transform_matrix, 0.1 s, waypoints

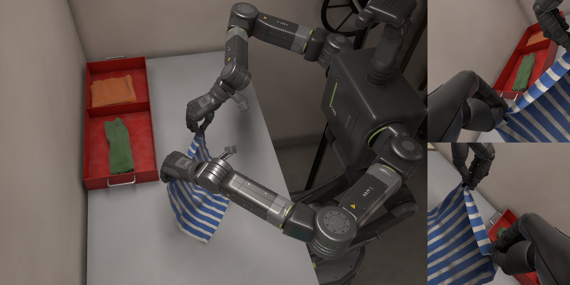R 516 -76 223, 14 3 -99, 97 20 14, 0, tips 14 42 124, 22 49 125, 3 47 126, -13 47 122, -28 49 109. L 612 64 222, 21 -25 -95, -62 72 -32, 0, tips 13 -46 122, 22 -51 126, 2 -49 127, -13 -47 121, -28 -49 109. Base. Camera 647 752 1234, -13 -60 -79, -98 21 0
right matrix: -0.204 0.969 0.140 0.516 0.979 0.202 0.030 -0.076 0.000 0.143 -0.990 0.223; gripper: 0.000; thumb: 0.014 0.042 0.124; index: 0.022 0.049 0.125; middle: 0.003 0.047 0.126; ring: -0.013 0.047 0.122; little: -0.028 0.049 0.109
left matrix: -0.760 -0.616 0.205 0.612 -0.650 0.720 -0.245 0.064 0.003 -0.320 -0.948 0.222; gripper: 0.000; thumb: 0.013 -0.046 0.122; index: 0.022 -0.051 0.126; middle: 0.002 -0.049 0.127; ring: -0.013 -0.047 0.121; little: -0.028 -0.049 0.109
base: 0.000 0.000 0.000

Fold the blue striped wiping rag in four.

right matrix: -0.171 0.974 0.147 0.537 0.985 0.169 0.026 -0.093 0.001 0.149 -0.989 0.201; thumb: 0.021 0.079 0.101; index: 0.018 0.027 0.114; middle: 0.006 0.035 0.118; little: -0.028 0.050 0.109
left matrix: -0.758 -0.611 0.230 0.633 -0.653 0.712 -0.260 0.047 -0.005 -0.347 -0.938 0.201; gripper: 0.001; thumb: 0.021 -0.079 0.101; index: 0.018 -0.025 0.114; middle: 0.006 -0.036 0.119; ring: -0.013 -0.047 0.122
